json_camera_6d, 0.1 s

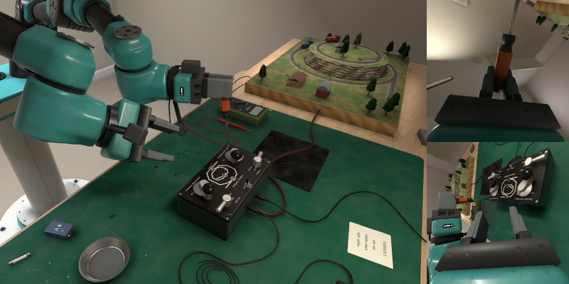R -86 2 522, 79 25 56, -16 97 -20, 44. L 28 -117 598, 100 7 -4, 7 -48 88, 17. Camera 465, 4 -80 -60
{"right": {"position": [-0.086, 0.002, 0.522], "rotation": [0.592, -0.071, -0.803, -0.158, 0.966, -0.203], "gripper": 0.044}, "left": {"position": [0.028, -0.117, 0.598], "rotation": [-0.038, 0.876, 0.480, 0.070, -0.477, 0.876], "gripper": 0.017}}

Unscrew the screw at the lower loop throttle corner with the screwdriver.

{"right": {"position": [-0.086, 0.002, 0.522], "rotation": [0.591, -0.072, -0.803, -0.157, 0.967, -0.202], "gripper": 0.044}, "left": {"position": [0.029, -0.119, 0.595], "rotation": [-0.034, 0.863, 0.503, 0.232, -0.483, 0.844], "gripper": 0.000}}
